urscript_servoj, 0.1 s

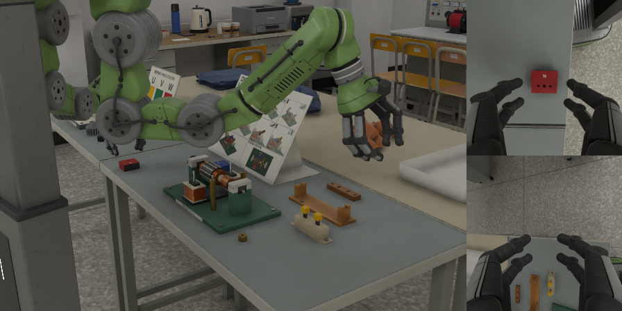R joints 55 -7 84 56 128 138 -95, 374 -612 1123, 25 -35 -90, -94 15 -32, 41, tips 19 -29 147, 18 29 147, -18 29 147, -18 -29 147. L joints 34 -14 66 48 58 -136 6, 422 395 866, -3 -17 -99, -98 21 0, 70, tips 19 43 146, 18 -43 146, -18 -43 146, -18 43 146. Torso joints 748. Base. Camera -551 -1173 1488, 64 69 -34, 72 -69 -2
servoj([0.9622, -0.1192, 1.4698, 0.9796, 2.2378, 2.4009, -1.6614]) # right
rq_move(171) # right
set_thumb([0.019, -0.029, 0.147]) # right
set_index([0.018, 0.029, 0.147]) # right
set_middle([-0.018, 0.029, 0.147]) # right
set_ring([-0.018, -0.029, 0.147]) # right
servoj([0.5995, -0.2388, 1.1552, 0.8319, 1.0181, -2.3775, 0.1125]) # left
rq_move(114) # left
set_thumb([0.019, 0.043, 0.146]) # left
set_index([0.018, -0.043, 0.146]) # left
set_middle([-0.018, -0.043, 0.146]) # left
set_ring([-0.018, 0.043, 0.146]) # left
set_torso([0.748])
set_base([0.000, 0.000, 0.0000])

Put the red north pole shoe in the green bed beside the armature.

servoj([0.9609, -0.1188, 1.4692, 0.9793, 2.2368, 2.4004, -1.6605]) # right
set_thumb([0.019, -0.028, 0.147]) # right
servoj([0.5945, -0.2411, 1.1494, 0.8416, 1.0027, -2.3684, 0.1079]) # left
rq_move(113) # left
set_index([0.018, -0.042, 0.146]) # left
set_base([0.000, 0.000, -0.0001])
